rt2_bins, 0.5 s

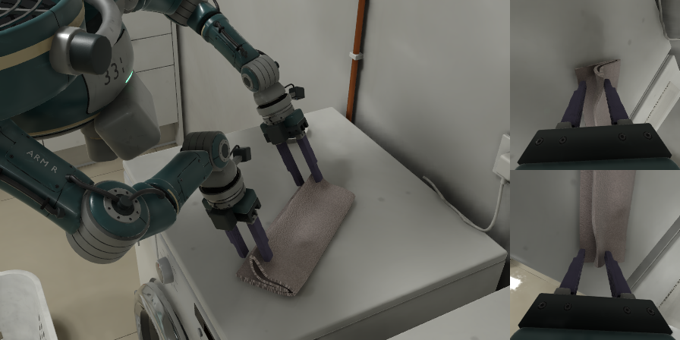R 316 73 51, 29 16 -94, 95 -17 26, 37. L 348 314 48, 49 -11 -87, 86 -12 50, 34. Camera 551 -658 772, -25 77 -58, 95 31 1

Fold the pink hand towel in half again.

0 129 95 176 118 137 126 126 103 181 167 116 168 180 123
